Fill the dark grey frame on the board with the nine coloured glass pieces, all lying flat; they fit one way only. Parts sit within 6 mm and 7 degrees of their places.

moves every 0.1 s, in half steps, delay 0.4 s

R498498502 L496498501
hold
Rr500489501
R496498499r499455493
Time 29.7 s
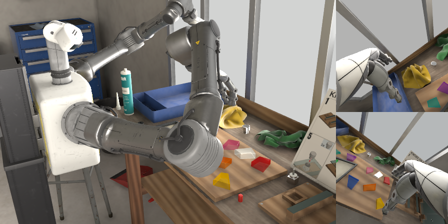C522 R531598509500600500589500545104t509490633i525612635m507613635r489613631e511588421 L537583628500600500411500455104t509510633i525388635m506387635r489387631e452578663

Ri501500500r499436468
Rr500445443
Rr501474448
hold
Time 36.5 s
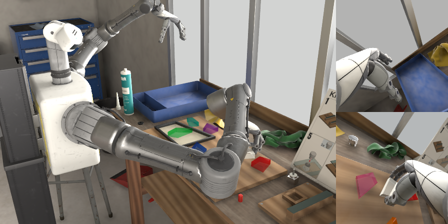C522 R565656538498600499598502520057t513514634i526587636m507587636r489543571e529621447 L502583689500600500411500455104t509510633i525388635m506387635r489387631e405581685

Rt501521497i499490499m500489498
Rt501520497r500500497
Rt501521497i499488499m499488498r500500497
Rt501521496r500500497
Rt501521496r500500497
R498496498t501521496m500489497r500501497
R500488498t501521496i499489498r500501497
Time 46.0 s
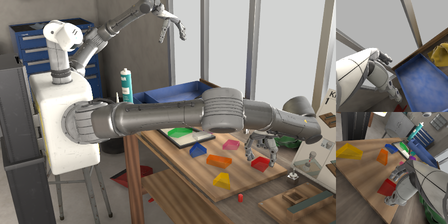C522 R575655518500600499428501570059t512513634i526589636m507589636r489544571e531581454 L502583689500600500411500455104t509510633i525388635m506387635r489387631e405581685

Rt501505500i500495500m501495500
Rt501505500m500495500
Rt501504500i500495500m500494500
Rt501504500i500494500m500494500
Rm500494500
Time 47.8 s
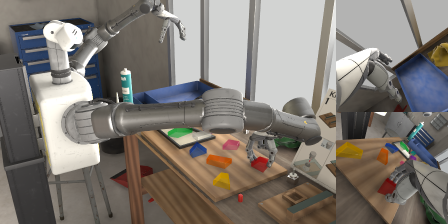C522 R575656518500600499428501570041t514521634i526579635m507578635r489544566e531581454 L502583689500600500411500455104t509510633i525388635m506387635r489387631e405581685

R498492500t501521496r500501498
R498484498t501521496r500501499
R498472498t501521495
R498462500t501521495
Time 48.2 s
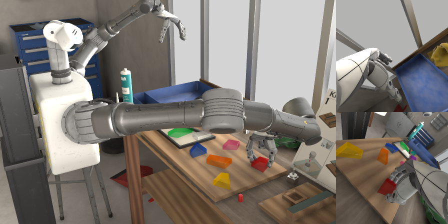C522 R575656518501600499428501570041t514521634i526579635m507578635r489545562e531581454 L502583689500600500411500455104t509510633i525388635m506387635r489387631e405581685

R491456507500494500500t501521495
R480460518500482500500t501521496
R461470537500464500500t501521496e509482539
R440476559500444502500t501521496
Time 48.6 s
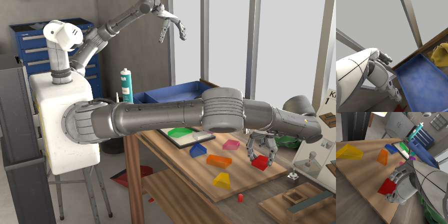C522 R575653518500600499428501570041t514521634i526578635m507578635r489546560e530580454 L502583689500600500411500455104t509510633i525388635m506387635r489387631e405581685

R420484576498428502500t501521495
R406490589500416502500t501521495
R401496594500408502500t501521495
R399498596500406502500t501521496e515488623
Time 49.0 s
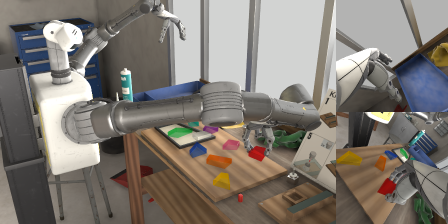C522 R571646522501600500420501560041t514521634i526578635m507578635r489547560e530576456 L502583689500600500411500455104t509510633i525388635m506387635r489387631e405581685

R399498596500406500500t501521496e506484628
R397496596500406500500t501521496e498488631
R397496596500406502500t501521495e489492634
R399496594500408502500t501521495e479492636
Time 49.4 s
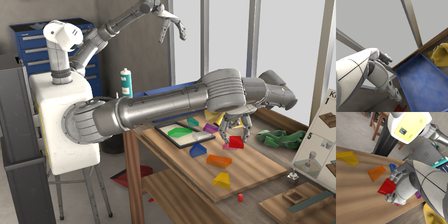C522 R553644539500600500400500506041t514521634i526579635m507578635r489547560e534573473 L502583689500600500411500455104t509510633i525388635m506387635r489387631e405581685

R399498594502408502500t501521495e468492637
R399496594502408500500t501521495e457490636
R400498592502408500500t501521495e445490632
R400502592502408500500t501521496e429482630
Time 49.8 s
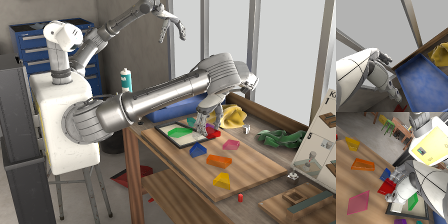C522 R532644559500600500419500442041t514521634i526578635m507578635r489547560e533569499 L502583689500600500411500455104t509510633i525388635m506387635r489387631e405581685

R407506585502414500500t501521496e419472617
R420508575502426498500t501521496e423480597
R439514555502444498500t501521495e445498570
R461518535502464500500t501521495e466508544
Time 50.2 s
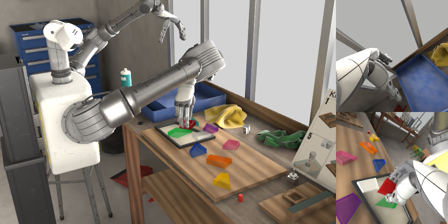C522 R511644579499600500473500404041t514521634i526579635m507578635r489547560e524567527 L502583689500600500411500455104t509510633i525388635m506387635r489387631e405581685

R480514518502480500500t501521495e483510524
R491506505502492500500t501521495e495508509
Rt501521495
Rt501521495
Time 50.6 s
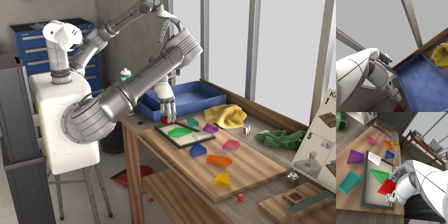C522 R494646595500600500527500404041t514521634i526578635m507578635r489547560e509563547 L501583689500600500411500455104t509510633i525388635m506387635r489387631e405581685

Rt501521495
Rt501521496
Rt501521496
R501498494t501521495
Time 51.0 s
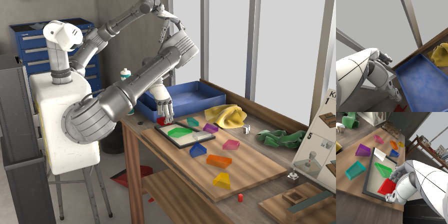C522 R492649598499600500536501407041t514521634i526579635m507578635r489547560e507564550 L502583689500600500411500455104t509510633i525388635m506387635r489387631e405581685

Rt501521495
Rt501521495
Rt501521495
Rt501521495
Rt501521495
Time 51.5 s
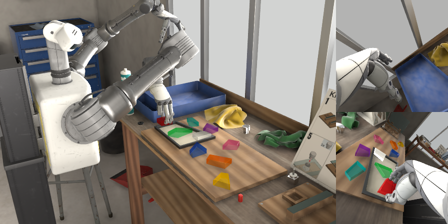C522 R492649598499600501535501406041t514521634i526578635m507578635r489547560e507564550 L502583689500600500411500455104t509510633i525388635m506387635r489387631e405581685

R500502498t501521495
R500508498t501521496
R500510500t501521496
R498510500t501521495
R498510498t501521495
R498510498t501521495
R498508498t501521495
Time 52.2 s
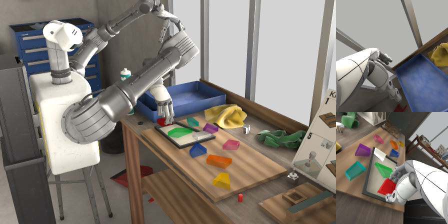C522 R492650598499600501535501406041t514521634i526579635m507578635r489547560e508564550 L502583689500600500411500455104t509510633i525388635m506387635r489387631e405581685

R498508498t501521495
R499510496t501521496
R501510496t501521496
R500508498t501521495
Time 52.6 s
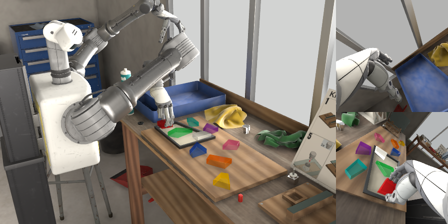C522 R492652598499600501535501406041t514521634i526579635m507578635r489547560e508566551 L502583689500600500411500455104t509510633i525388635m506387635r489387631e405581685

Rt501521495
Rt501521495
Rt501521496
Rt501521496
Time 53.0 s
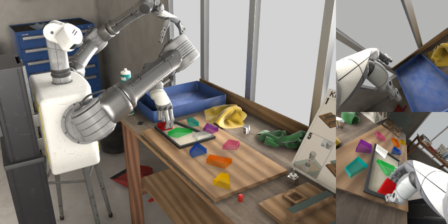C522 R492655598499600501535501406041t514521634i526578635m507578635r489547560e508568551 L502583689500600500411500455104t509510633i525388635m506387635r489387631e405581685

Rt500513498i499493499m500494499
Rt500502500i500499500m500499500
R498500498t500499500i500501500m500501500
hold
Rt500499500i500501500
Rt500499500m500500499
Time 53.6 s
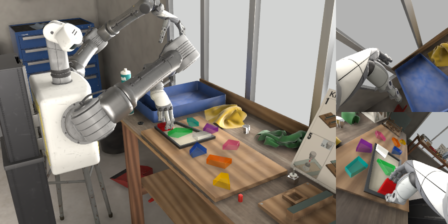C522 R492655598499600501535501406041t514521634i526579635m507578635r489547560e508568551 L502583689500600500411500455104t509510633i525388635m506387635r489387631e405581685

Rt499495500i500504500m500504500
Rt498491500i500508500m500509500r500498504
Rt498490500i500508500m500510500r500497507
Rt499496500m500506500r500498508
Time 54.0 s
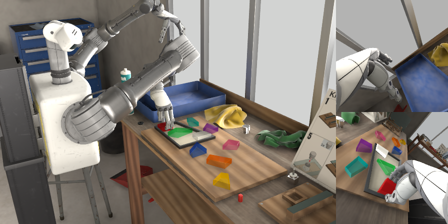C522 R492655598499600501535501406044t514520634i526581636m507580636r489547560e508568551 L502583689500600500411500455104t509510633i525388635m506387635r489387631e405581685

Ri500501500m500501500r500499506
Rt500502500r500500504
R500492498
R500476498r500500502
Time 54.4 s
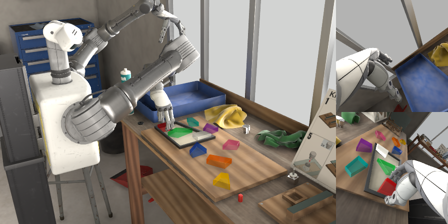C522 R492656598499600501535501406059t512512634i526588636m507588636r489545564e508568551 L502583689500600500411500455104t509510633i525388635m506387635r489387631e405581685

R506464499500502500500
R522460505500504500500
R545464514498508500500
R576476524496512499500e489496511
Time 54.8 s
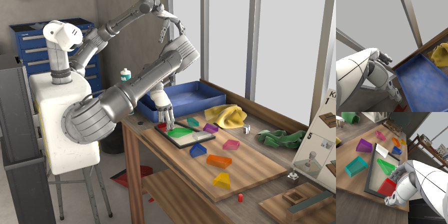C522 R492655598499600501535501406061t512512634i526589636m507589636r489544570e508568551 L502583689500600500411500455104t509510633i525388635m506387635r489387631e405581685

R595490532494514499500e483510522
R598498535496512498500
R585508529497510496500
R560512518499508496500
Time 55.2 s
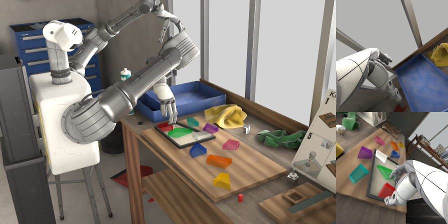C522 R497648600499600500532500405060t512512634i526589636m507589636r489544571e508565550 L502583689500600500411500455104t509510633i525388635m506387635r489387631e405581685

R533510508
R512504502500502498500
R502500498
hold
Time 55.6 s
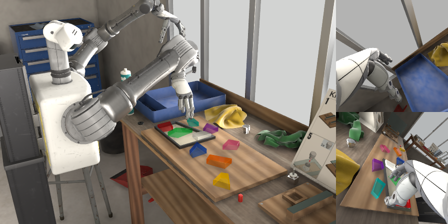C522 R516647607499600496524496403060t512512634i526589636m507589636r489544571e506570554 L502584689500600500411500455104t509510633i525388635m506387635r489387631e405581685

hold
R500510498t500498500i499503500m500503500
R500520500t499496500i499504500m500504500
R498520500
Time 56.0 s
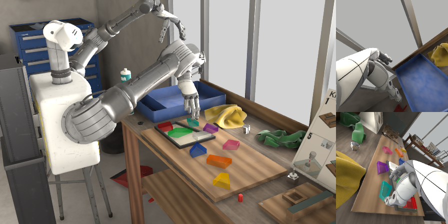C522 R521649608500600495521495402060t512512634i526589636m507589636r489544571e506573556 L502583689500600500411500455104t509510633i525388635m506387635r489387631e405581685

R498512498t500498500
R499512496
R499518496
R498518498
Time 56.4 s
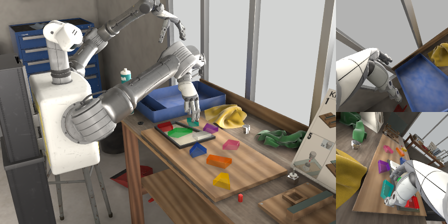C522 R521651608500600495521495402066t512510634i525592636m507592636r489544571e506575556 L502583689500600500411500455104t509510633i525388635m506387635r489387631e405581685

R500512498
hold
hold
hold
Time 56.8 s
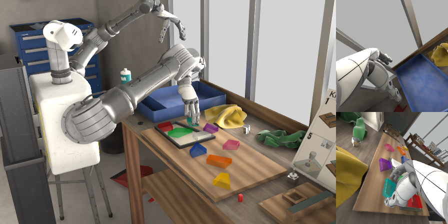C522 R521655608500600495521495402068t512509634i525593636m507593636r489544571e506577557 L502583689500600500411500455104t509510633i525388635m506387635r489387631e405581685

hold
Rt500502500i500499500m499498500
Rt501505500i500496500m499495500
hold
Rt501505500i500496500m500495500
Rt501504500i500496500m500495500
Rt501504500i500496500m500495500
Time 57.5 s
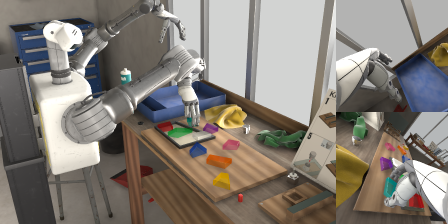C522 R521656608500600495521495402067t512509634i525593636m507593636r489544571e506578557 L502583689500600500411500455104t509510633i525388635m506387635r489387631e405581685

Rt501504500i500495499m500494499
Rt500499500i501495500m500494500
Rt500499500i501500500m500499500
Rt500508499i500498500m500497499r500500499
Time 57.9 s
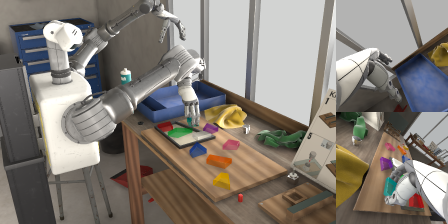C522 R521656608500600495521495402056t513515634i525588636m506586636r489544571e506578557 L502583689500600500411500455104t509510633i525388635m506387635r489387631e405581685

Rt501518498i499495499m500495498r500500497
Rt502523496i499491498m500491497
Rt501520497r500500497
Rt501520496i499489498m500489497r500500497
Rt501520497i499489499r500500497
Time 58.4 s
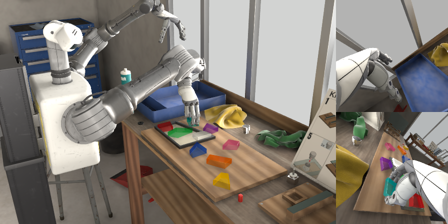C522 R521656608500600495521496402052t513515634i526584636m507583636r489544571e506578557 L502583689500600500411500455104t509510633i525388635m506387635r489387631e405581685

Rt501520497r500500497
Rt501521497r500501497
Rt501521497r500501497
R498490498t501521496r500501497
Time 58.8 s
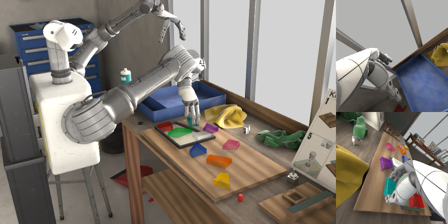C522 R521656608500600495521496402049t513518634i526583635m507583635r489544567e506578557 L502583689500600500411500455104t509510633i525388635m506387635r489387631e405581685

R498478498t501521496r500501497
R499466496t501521496
R497460494t501521496r500501499
R493458479500496500500t501521496r500501499
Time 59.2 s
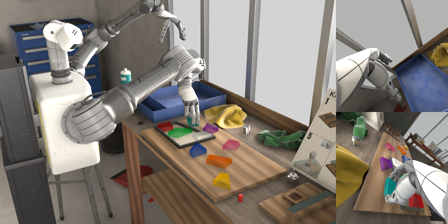C522 R521656608500600495521496402049t513518634i526583635m507582635r489545563e506578557 L502583689500600500411500455104t509510633i525388635m506387635r489387631e405581685

R487462458500492500500t501521496
R479470427500484500500t501521496
R470480399500478502500t501521496e530430425
R461490376500474502500t501521496
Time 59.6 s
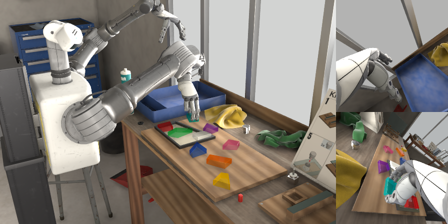C522 R521649608500600496521496402049t513518634i526583635m507582635r489546561e506574556 L502583689500600500411500455104t509510633i525388635m506387635r489387631e405581685

R457500365498472502500t501521496
R459508376498474502500t501521496
R467514395498478504500t501521496
R477518427498484504500t501521496
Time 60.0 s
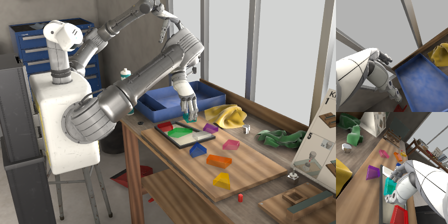C522 R516644592501600496534496406049t513518634i526583635m507582635r489546560e511561544 L502583689500600500411500455104t509510633i525388635m506387635r489387631e405581685

R486518452498492502500t501521496
R493512477t501521496
R497504492498498502500t501521496
Rt501521496
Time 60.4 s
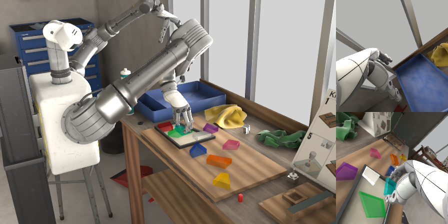C522 R509647568501600497550497414049t513518634i526583635m507582635r489546560e516551527 L502583689500600500411500455104t509510633i525388635m506387635r489387631e405581685

Rt501521496
Rt501521496
R501502496t501521496
R501508496t501521496m499490498
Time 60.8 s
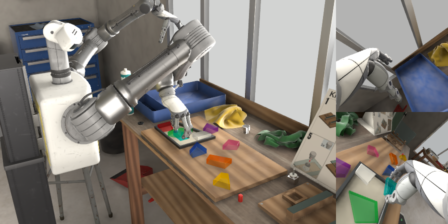C522 R508649564501600496553496415049t513518634i526583635m507582635r489546560e518552524 L502584689500600500411500455104t509510633i525388635m506387635r489387631e405581685

R500510498t501521496i499490499
R498510498t501521496
R498510498t501521496
R498510498t501521496
R500510498t501521496
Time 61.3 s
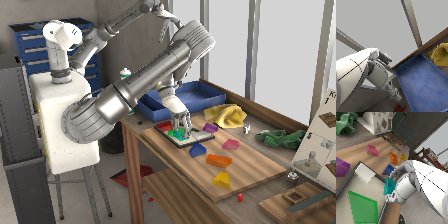C522 R508650564500600496553496415049t513518634i526583635m507582635r489546560e518552524 L502583689500600500411500455104t509510633i525388635m506387635r489387631e405581685

R498510498t501521496
R498510498t501521496
R498510498500500498500t501521496
R501506496t501521496
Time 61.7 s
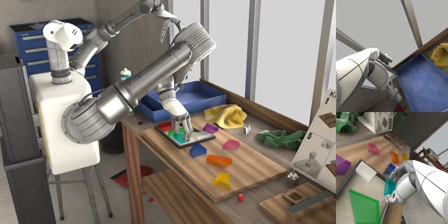C522 R508652564500600496553496415049t513518634i526583636m506582635r489546560e519554525 L502583689500600500411500455104t509510633i525388635m506387635r489387631e405581685

Rt501521496
Rt501521496
R498498498t501521496
Rt501520496
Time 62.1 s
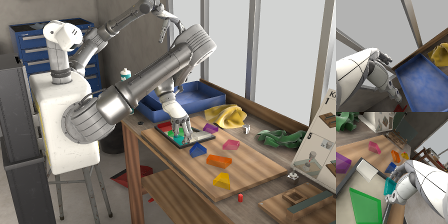C522 R508655564501600496553496415049t513518634i526583636m506583635r489546560e519556527 L502583689500600500411500455104t509510633i525388635m506387635r489387631e405581685

R498500498t500510499i500495499m500495499
Rt500499500i500500501m500499500
Ri500501500m500501500
Ri500501500
Rt500501500i500502500m500502500
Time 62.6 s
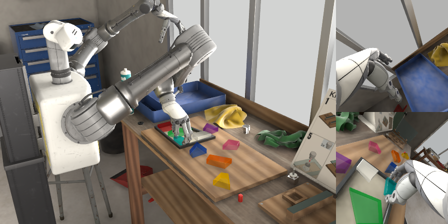C522 R508655564501600496553496415049t513518634i526583636m506582635r489546560e519556527 L502583689500600500411500455104t509510633i525388635m506387635r489387631e405581685

Rt500499500i500502500m500502500
Rt499496500i500506500m500506500r500499501
Rt499492500i500511500m500509500r500498505
Ri499511499r500499507
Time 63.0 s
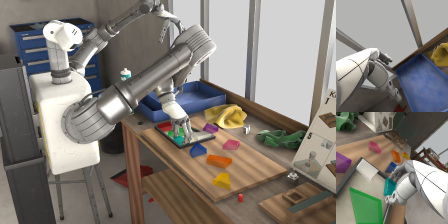C522 R508655564501600496553496415052t513515634i526584636m506584636r489546560e519556527 L502583689500600500411500455104t509510633i525388635m506387635r489387631e405581685

Rt500497500i500504500r500500507
Ri500499500r500499506
Rr500499504
R500488498r500499503
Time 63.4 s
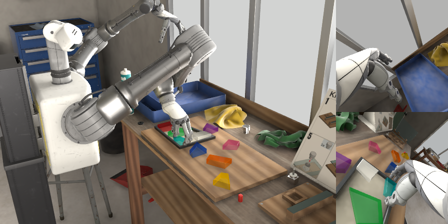C522 R508655564501600496553496415065t512510634i526592636m507591636r489545563e519556527 L502583689500600500411500455104t509510633i525388635m506387635r489387631e405581685

R500472498e493482491
R504460486500504500500e495474479
R512460469502510500500e503476462
R523468442502520500500e514482437
